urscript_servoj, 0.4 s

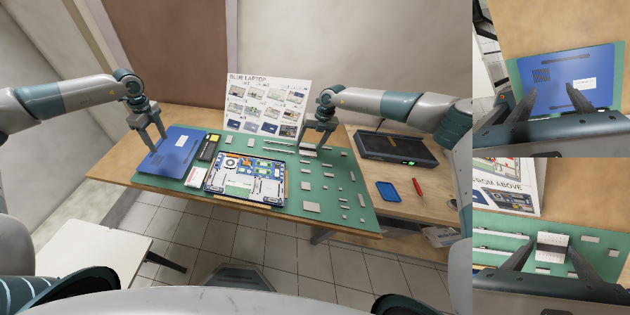R joints 92 38 -108 75 -84 74 -136, 714 -309 46, 0 0 -100, -14 -99 0, 90. L joints 93 57 -96 99 -89 86 -56, 606 382 119, 0 0 -100, 99 -15 0, 76. Torso joints 729. Base. Camera 134 6 601, 65 5 -76, 8 -100 0
servoj([1.6075, 0.6573, -1.8901, 1.3104, -1.4624, 1.2857, -2.3685]) # right
rq_move(76) # right
servoj([1.6176, 0.9957, -1.6760, 1.7297, -1.5577, 1.5019, -0.9845]) # left
rq_move(103) # left
set_torso([0.729])
set_base([0.000, 0.000, 0.0000])

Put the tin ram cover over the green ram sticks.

servoj([1.6034, 0.6507, -1.9167, 1.3018, -1.4549, 1.2579, -2.3729]) # right
